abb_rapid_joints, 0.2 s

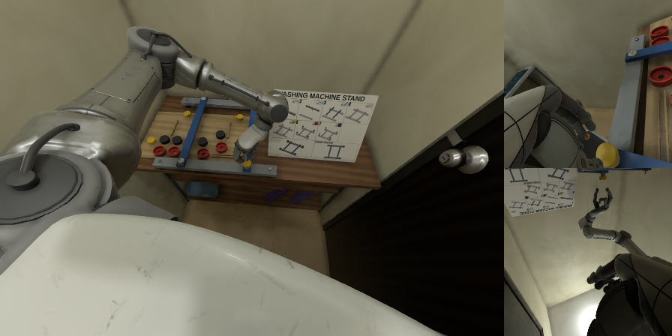R joints -59 13 -19 94 -10 101 -120, 81 -291 192, 44 -35 82, 52 85 9, 104, tips 9 -10 133, 25 112 135, 7 113 135, -11 113 131. L joints 76 45 -92 106 105 -94 -136, 498 205 136, 0 0 -100, 86 -50 0, 38, tips 14 -24 134, 26 -78 136, 7 -78 135, -10 -43 71. Torso joints 854. Base. Camera 116 26 718, 49 20 -85, 38 -93 0
T_ROB_R: MoveAbsJ [-58.5,12.6,-18.5,93.7,-10.3,100.7,-120.2], vmax, fine, tool0;
T_ROB_R: g_MoveTo 103.7;
T_ROB_R: Set_thumb [8.7,-10.1,133.0];
T_ROB_R: Set_index [24.9,112.4,134.9];
T_ROB_R: Set_middle [6.5,112.8,135.3];
T_ROB_R: Set_ring [-11.4,113.2,131.3];
T_ROB_L: MoveAbsJ [75.5,45.0,-92.2,105.8,105.2,-94.4,-136.5], vmax, fine, tool0;
T_ROB_L: g_MoveTo 37.9;
T_ROB_L: Set_thumb [14.2,-23.6,133.6];
T_ROB_L: Set_index [25.9,-77.8,135.5];
T_ROB_L: Set_middle [6.7,-77.6,135.1];
T_ROB_L: Set_ring [-10.3,-43.0,71.4];
Set_torso [854.3];
Set_base [0.0,0.0,0.0];

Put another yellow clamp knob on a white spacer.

T_ROB_R: MoveAbsJ [-58.8,12.6,-18.5,94.2,-10.3,100.5,-120.1], vmax, fine, tool0;
T_ROB_R: Set_thumb [8.8,-9.9,133.1];
T_ROB_R: Set_index [24.9,112.2,134.9];
T_ROB_R: Set_middle [6.5,112.7,135.4];
T_ROB_R: Set_ring [-11.4,113.0,131.4];
T_ROB_L: MoveAbsJ [76.9,45.0,-92.5,106.7,104.5,-91.1,-134.0], vmax, fine, tool0;
T_ROB_L: Set_thumb [14.7,-24.3,133.7];
T_ROB_L: Set_index [26.0,-77.9,135.5];
T_ROB_L: Set_middle [6.0,-77.5,135.1];
T_ROB_L: Set_ring [-10.4,-43.0,71.5];
Set_torso [852.2];
Set_base [-0.1,0.0,0.0];
